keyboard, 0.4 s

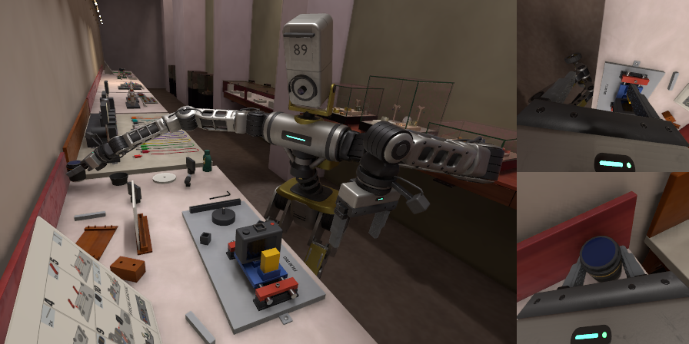R -701 459 1013, -85 52 -13, -16 -2 99, 57. L 224 326 478, -4 99 9, -92 0 -38, 94. Base. Camera 1354, 3 38 92, 100 -7 0

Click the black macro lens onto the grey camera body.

R> d67 r37 s26 i7 e12 l6 x10 L> a106 f11 w23 i9 q3 j4 x30
